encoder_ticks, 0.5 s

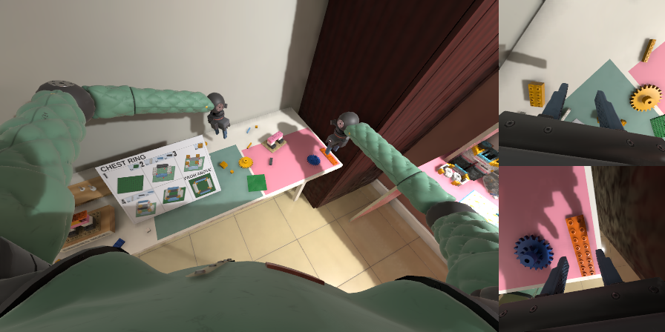R joints 36 40 -44 80 -129 87 -6, 821 -390 53, 0 0 -100, 51 -86 0, 45. L joints 76 37 -105 83 -99 65 20, 845 225 102, 1 0 -100, -49 -87 0, 45. Torso joints 858. Base. Head 5 55. Camera 138 6 845, 56 5 -83, 9 -100 0
2461,2503,1544,2960,584,3039,1982,45,2915,2472,852,2988,917,2785,2274,45,858,0,0,2048,2105,2674

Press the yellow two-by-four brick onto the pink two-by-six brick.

2461,2502,1544,2958,584,3038,1982,45,2882,2564,860,2980,919,2754,2239,45,858,0,0,2048,2105,2674
